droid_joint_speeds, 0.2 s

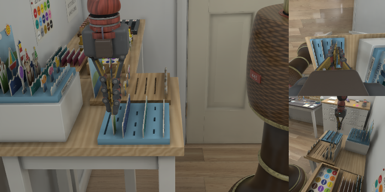R joints -17 39 24 68 0 48 -54, 698 212 891, -1 0 -100, 95 -31 -1, 1. Torso joints 250. Camera 808 943 1261, -22 -87 -43, -96 26 -4

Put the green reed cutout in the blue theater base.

[0.00, 0.00, 0.00, 0.00, 0.00, 0.00, 0.00, 0.97, 0.000]
